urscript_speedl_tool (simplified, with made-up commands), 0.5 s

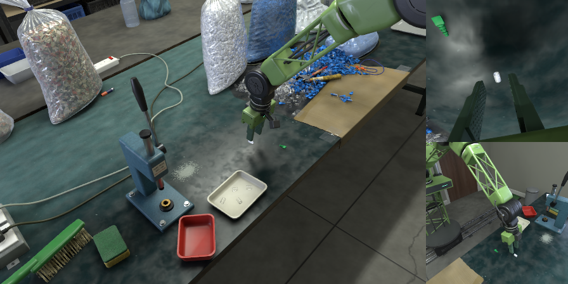R 71 713 850, -13 98 13, -71 0 -71, 34. Base. Camera 753, -6 65 76, 100 10 0

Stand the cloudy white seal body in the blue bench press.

speedl(in_tool([0.000, 0.000, 0.010, 0.00, 0.00, 0.00]), a=5)
rq_move(193)
set_base([0.000, 0.000, 0.000])
